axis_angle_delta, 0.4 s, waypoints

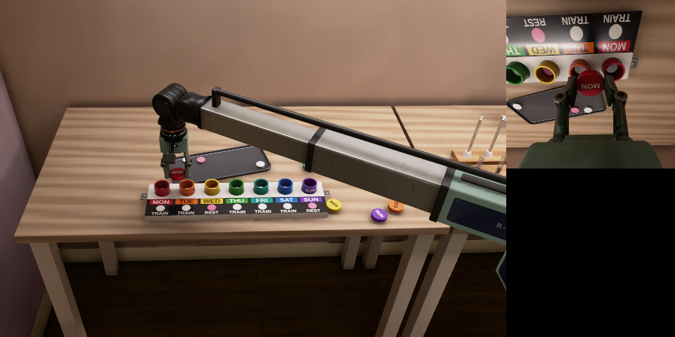R 889 -487 947, 0 0 -100, 100 2 0, 43. Base. Camera 753 573 1842, -5 -77 -64, -100 4 3

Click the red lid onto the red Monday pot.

position: 4.7 -0.4 -0.8; rotation: -0.25 -0.97 -0.05 0.3; gripper: 3.4
base: 0.0 0.0 0.0
